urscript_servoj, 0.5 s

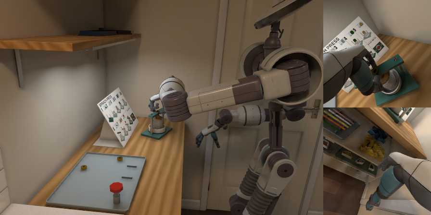R joints -40 20 15 132 13 -55 13, 231 -385 752, -10 -6 -99, 99 -14 -9, 119, tips 21 -14 152, 30 130 154, 6 130 155. L joints 79 3 -89 94 37 -77 70, 596 -303 1002, 0 0 -100, -92 39 0, 16, tips 24 -33 133, 26 -83 135, 8 -56 79. Torso joints 564. Base. Camera 454 1233 1555, 7 -95 -31, -100 -8 3
servoj([-0.7026, 0.3458, 0.2555, 2.2976, 0.2239, -0.9573, 0.2349]) # right
rq_move(0) # right
set_thumb([0.021, -0.014, 0.152]) # right
set_index([0.030, 0.130, 0.154]) # right
set_middle([0.006, 0.130, 0.155]) # right
servoj([1.3856, 0.0586, -1.5469, 1.6371, 0.6408, -1.3526, 1.2292]) # left
rq_move(222) # left
set_thumb([0.024, -0.033, 0.133]) # left
set_index([0.026, -0.083, 0.135]) # left
set_middle([0.008, -0.056, 0.079]) # left
set_torso([0.564])
set_base([0.000, 0.000, 0.0000])

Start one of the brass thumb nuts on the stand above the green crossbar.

servoj([1.4284, 0.0826, -1.5117, 1.6751, 0.6921, -1.3863, 1.2114]) # left
rq_move(200) # left
set_thumb([0.024, -0.026, 0.133]) # left
set_index([0.025, -0.090, 0.135]) # left
set_middle([0.008, -0.055, 0.086]) # left
